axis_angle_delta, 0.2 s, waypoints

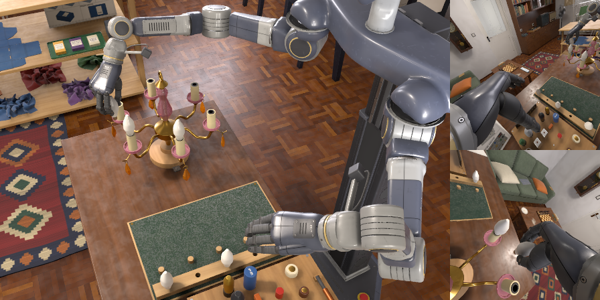R 627 -405 264, 1 0 -100, 79 61 1, 28, tips 15 26 124, 23 68 125, 6 68 125, -10 43 56, -22 42 51. L 486 309 432, -7 -41 -91, -85 50 -16, 96, tips 15 12 123, 21 -106 124, 4 -106 125, -13 -107 122, -28 -104 102. Base. Camera 830 738 1217, -32 -62 -72, -89 45 0

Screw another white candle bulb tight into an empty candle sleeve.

right position: -4.1 -3.4 0.4; rotation: -0.21 0.41 0.89 0.8; gripper: 1.3; thumb: 0.0 1.4 -0.3; index: -0.1 -0.6 -0.1; middle: 0.0 -0.7 -0.2; ring: 0.1 -0.1 0.0; little: 0.0 0.0 0.0
left position: 0.0 0.0 0.0
base: 0.0 -0.1 0.0
